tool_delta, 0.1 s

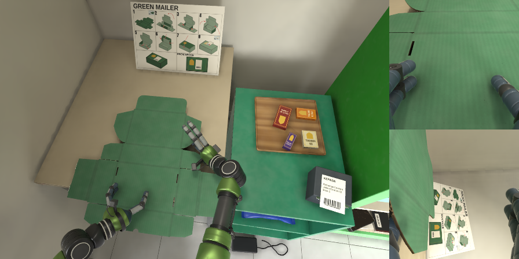R -51 767 420, -66 -17 73, 5 -98 -18, 126, tips 0 -75 145, 12 74 147, -12 74 147. L -267 835 215, 12 47 87, 98 9 -18, 98, tips 0 58 146, 12 -57 147, -12 -57 147. Base. Camera 859, -3 87 49, 100 4 0

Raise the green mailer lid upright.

R500501500t500500500i500500500m500500500 L488500510501502500502t500501500i500499500m500499500 B500500500
